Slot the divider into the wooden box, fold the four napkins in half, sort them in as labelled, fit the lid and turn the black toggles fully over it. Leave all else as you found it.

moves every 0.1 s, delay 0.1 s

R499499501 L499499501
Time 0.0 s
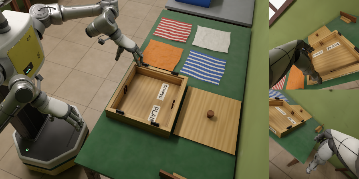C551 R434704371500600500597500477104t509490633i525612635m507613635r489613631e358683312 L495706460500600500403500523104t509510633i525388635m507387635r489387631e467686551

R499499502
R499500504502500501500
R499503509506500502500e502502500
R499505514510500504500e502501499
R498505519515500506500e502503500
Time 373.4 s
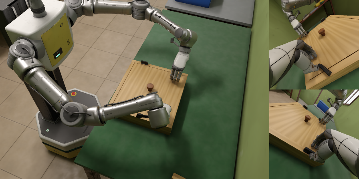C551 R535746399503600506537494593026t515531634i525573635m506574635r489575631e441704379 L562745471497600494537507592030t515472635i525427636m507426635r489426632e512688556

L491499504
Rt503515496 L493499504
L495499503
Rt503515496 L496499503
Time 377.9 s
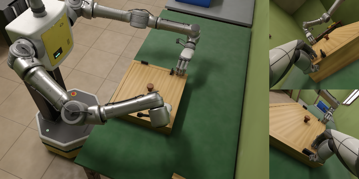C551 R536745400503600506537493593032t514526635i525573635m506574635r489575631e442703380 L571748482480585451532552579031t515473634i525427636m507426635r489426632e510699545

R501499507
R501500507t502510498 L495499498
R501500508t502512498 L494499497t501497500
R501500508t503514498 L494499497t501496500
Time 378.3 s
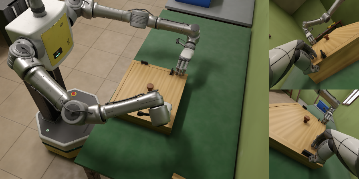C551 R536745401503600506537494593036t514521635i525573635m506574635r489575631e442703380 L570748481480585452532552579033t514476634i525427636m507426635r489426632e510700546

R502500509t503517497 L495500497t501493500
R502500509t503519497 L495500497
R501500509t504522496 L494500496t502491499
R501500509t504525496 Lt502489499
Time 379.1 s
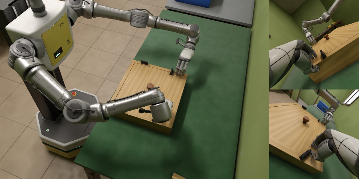C551 R538745405503600506537494593015t518543631i525573635m506574635r489575631e443704382 L570748481481586452532552579032t514475635i525427636m507426635r489426632e510701548

R497499498501500500500t499493502
Rt498490503 Lt502487498
Rt498489502 Lt502487497
Rt498491501 Lt503486497
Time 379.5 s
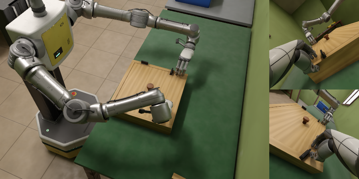C551 R538745405503600507537493593022t516536633i525573635m506574635r489575631e443704382 L570748481481586452532552579032t514475635i525427636m507426635r489426632e510701548

Rt499494501
Lt503485497
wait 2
Lt503484497
Lt503484496
R497499499 Lt503483496
hold
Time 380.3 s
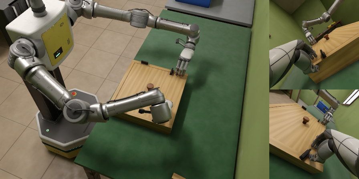C551 R538745405503600506537493593030t515528634i525573635m506574635r489575631e443704381 L570748481481586452532552579032t514475634i525427636m507426635r489426632e510701548

Lt503483496
hold
R498500499 Lt503482496
hold
R498499500
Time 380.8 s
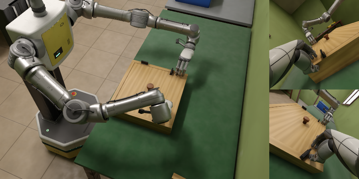C551 R537745404503600506537493593030t515528634i525573635m506574635r489575631e443704381 L570748481481586452532552580031t515474634i525427636m507426635r489426632e510701548

R498499501 Lt503482496
R498499503 Lt503482496
R497499504 Lt503482496
R497498505
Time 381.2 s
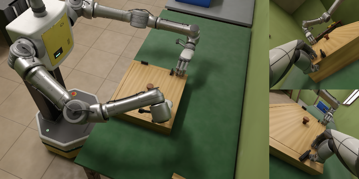C551 R537745405503600506537493593030t515528634i525573635m506574635r489575631e443704381 L570748481481586452532552579030t515472634i525427636m507426635r489426632e510701548

R496498506e501498501
R494499507
R494499505
R494499504 Lt503486497
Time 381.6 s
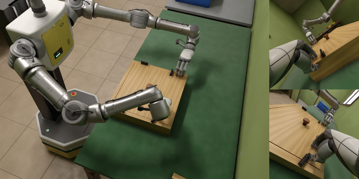C551 R536745408503600506537493593030t515528634i525573635m506574635r489575631e442704380 L570749481480585452532552579027t515469634i525427636m507426635r489426632e510701548

R494499503 Lt502488497
R494499502 Lt502489497
Lt502491497
hold
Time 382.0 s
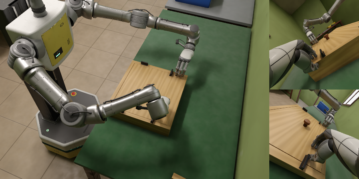C551 R535745409503600506537493593030t515528634i525573635m506574635r489575631e440706379 L570748481480585452532552579024t516467633i525427636m507426635r489426632e510701548

L495497498t501493498
Lt501495499
R498499500 Lt501496499
Lt500498500
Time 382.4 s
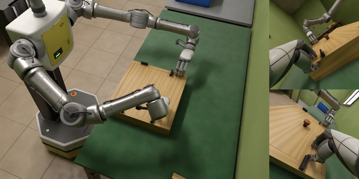C551 R534745409503600507537493593030t515528634i525573635m506574635r489575631e440706379 L570748480480585452532552579024t516466633i525427636m507426635r489426632e510701548

Lt500499500
Lt500499500
Lt500500499
R499499501 Lt500501500
Lt500502500
Lt500502501
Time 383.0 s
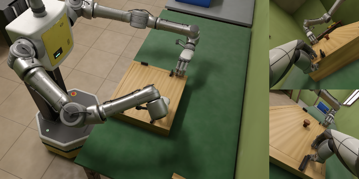C551 R534745409503600507537493593030t515528634i525573635m506574635r489575631e440706379 L570748480480585451532552579026t516468633i525427636m507426635r489426632e510701547

Lt500502501
Lt500503501
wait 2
R499499499
R498499497
R497498496
R497499496
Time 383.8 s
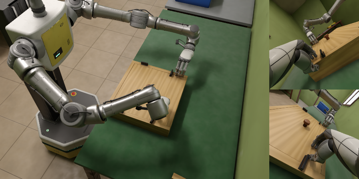C551 R535745409503600507537493593030t515528634i525573635m506574635r489575631e440706379 L570748480480585451532552579029t515472634i525427636m507426635r489426632e510701547

R497499496
R495499497
R493499499
R494499500
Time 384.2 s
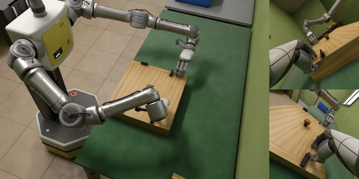C551 R533745407503600507537493593030t515528634i525573635m506574635r489575631e439706378 L570748480480585451532552579029t515472634i525427636m507426635r489426632e510701547

R495499500
R496499501
hold
Rt500499500
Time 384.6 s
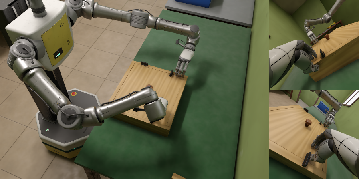C551 R532745407503600506537493593029t515528634i525573635m506574635r489575631e438706376 L570748480480585451532552579029t515472634i525427636m507426635r489426632e510701547

hold
hold
R499498500 L496496501501500500500
R501497500 L497494502502500499500
R502495499 L497490502504500498500
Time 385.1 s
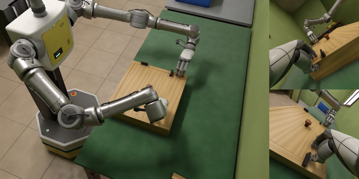C551 R532745407503600507537493593030t515528634i525573635m506574635r489575631e438706377 L570748480480586452532552579029t515472634i525427636m507426635r489426632e510700547

R503492498 L497488503506500497500
R501487498 L496482501508500496500
R499484498 L494478499509500496500
R497485498 L493479499509500497500
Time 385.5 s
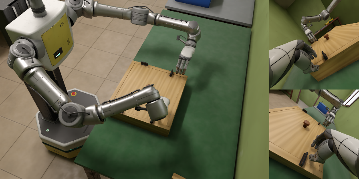C551 R534741406502600507537493593030t515527634i525573635m506574635r489575631e439704377 L570742481484591461534542584029t515472634i525427636m507426635r489426632e510698553

R496488498 L492484500510500497500e502485504
R491491498500500503500 L486488502510500499500e501487510
R484493499500500505500 L478490504510501501500
R477494501500500506500 L471493508509501502500
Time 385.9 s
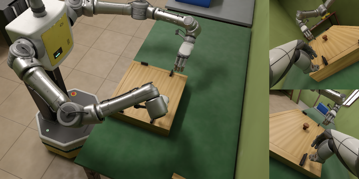C551 R531737405500600507537494593030t515527634i525573635m506574635r489575631e439701376 L566736481487596476536528589029t515472634i525427636m507426635r489426632e511693559

R472495502501500506500 L466494510509502502500
R470497504501500506500 L465495510508502502500
R470498504500500505500 L466497510507501502500e497494520
R471498504 L468499510505501501500
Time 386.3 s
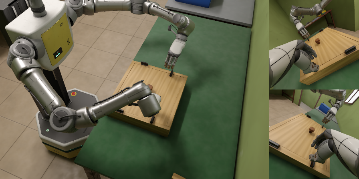C551 R519735406492599507537497593030t515527634i525573635m506574635r489575631e433702371 L552735486484598489537517591029t515472634i525427636m507426635r489426632e509691572

R471499504e480504486 L470498510504500500500
R471499504e479502486 L471499510504500499500
R470499505 L471499510504500499500
R468500505 L471499511504500499500
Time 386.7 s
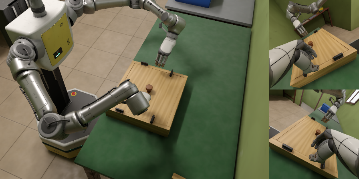C551 R507735408491599506538498593030t515527634i525573635m506574635r489575631e423704364 L539734491485599496537510592029t515472634i525427636m507426635r489426632e506688583

R468499505 L472500511503500499500
R469499506 L473500511503500499500
R470499506 L474500511e493493516
R472500506 L474500511501501500500
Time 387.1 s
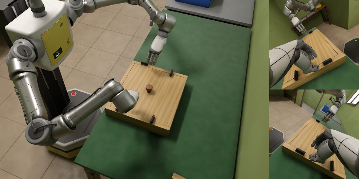C551 R493735411491599506537497593030t515527634i525573635m506574635r489575631e412705358 L527735495488599501537504593029t515472634i525427636m507426635r489426632e503686592

R474502507 L475502510501501500500
R478509507 L479509508
R483516506 L484516507
R491519503 L491519504
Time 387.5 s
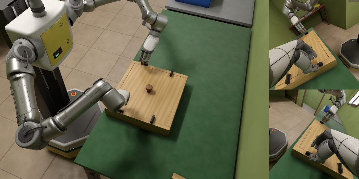C551 R483738413491599507538497593030t515527634i525573635m506574635r489575631e403707355 L518738499488599502538503593029t515472634i525427636m507426635r489426632e499684599

R497517501 L497518501
R499513501 L499512500
R499508501 L499507500
L498503500
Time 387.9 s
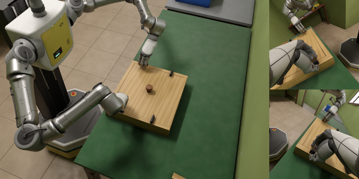C551 R482745414490599507537497593030t515527634i525573635m506574635r489575631e400710355 L517744500487599502538503592029t515472634i525427636m507426635r489426632e499687600

R499500500
hold
hold
Rt500502500i500498500m500499500r500498500 Lt500498500i500503500m499502500r500502500
Rt501506500i500495500m500495500r500495500 Lt501494500i500506500m499505500r500505500
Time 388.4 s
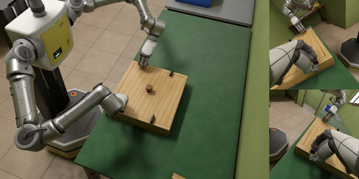C551 R482745414490599507537497593030t515527634i525573635m506574635r489575631e400711355 L516745500487599502538503592029t515472634i525427636m507426635r489426632e499688600

Ri500495500r500495500 Li500507500m500505500r500505500
Rt501505500i500495500m500495500r500495500 Lt501495500i500507500m500505500r500506500
Rt501504500i500495500m500495500r500495500 Lt501496500i500507500m500505500r500506500
Rt501504500i500495500m500495500r500495500 Lt501496500i500507500m500505500r500506500
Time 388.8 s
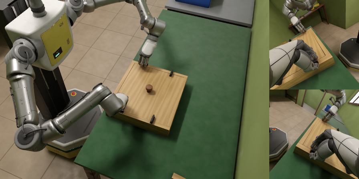C551 R482745414490599507537497593018t516534634i525567636m506568635r489568631e400711355 L516745500487599502538503592015t516465634i525435636m506432635r489433632e499688600

Rt501504500i500494500m500495500r500495500 Lt501496500i500507499m500505500r500506500
Rt501504500i500494500m500495500r500495500 Lt501496500i500507499m500505500r500506500
Rt501504500i500494500m500495500r500495500 Lt500498500i499502499m500505500r500506500
Rt501504500i500499499m500495500r500494500 Lt500501500m500505500r500505500
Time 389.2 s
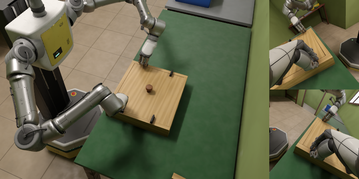C551 R482745414490599507537497593006t517539634i525561636m506562635r489562632e400711355 L516745500487599502538503592006t516462635i526441636m506439636r489440632e499688600

Rt501507498i499494498m500498499r500493500 Lm500506499r500501499
Rt503525489i497484493m500493496r500495498 Lt502481493i498512496m500504497r500505498
Rt505539478i495476488m499489493r500491496 Lt505464484i496521492m499508495r500506497
Rt506543475i494474487m499487493r500490495 Lt507454474i494527486m499512492r500507497
